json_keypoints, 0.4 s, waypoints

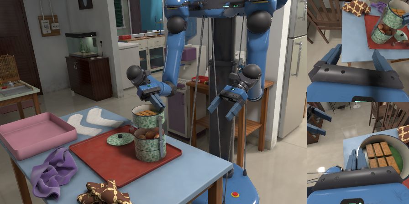R 548 -98 216, 34 76 -55, 92 -39 2, 7. L 493 142 199, 67 -41 -62, -52 -85 0, 94. Base. Camera 1464 392 598, -82 -47 -33, -48 88 -6
{"right": {"points": [507.8, -189.7, 282.1, 535.7, -92.8, 215.7, 560.5, -103.2, 216.3]}, "left": {"points": [411.9, 191.5, 272.7, 462.9, 93.5, 198.9, 522.2, 190.8, 198.6]}, "base": [0.0, 0.0, 0.000]}

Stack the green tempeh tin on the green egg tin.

{"right": {"points": [506.6, -191.2, 247.5, 538.2, -95.5, 181.7, 556.7, -103.3, 182.3]}, "left": {"points": [411.7, 191.3, 272.8, 462.7, 93.3, 199.0, 522.0, 190.7, 198.8]}, "base": [0.0, -0.1, 0.000]}
